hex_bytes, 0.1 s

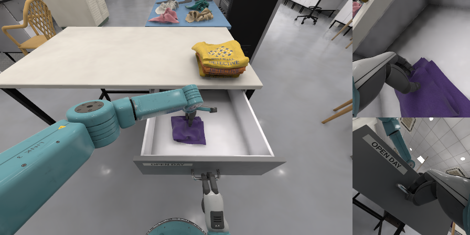R 98 481 110, 0 50 86, 1 -86 50, 0, tips 16 41 123, 21 54 125, 4 55 125. L 65 514 381, 0 98 -21, -1 -21 -98, 33, tips 16 -23 124, 21 -71 125, 4 -71 125. Base. Head 0 52. Camera 1169, 0 79 62, 100 0 0

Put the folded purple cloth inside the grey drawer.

800800800800800800FFF8008008008008008008008008007FC7ED7FD800800800A888007EF80180080080080180680E800800800800800
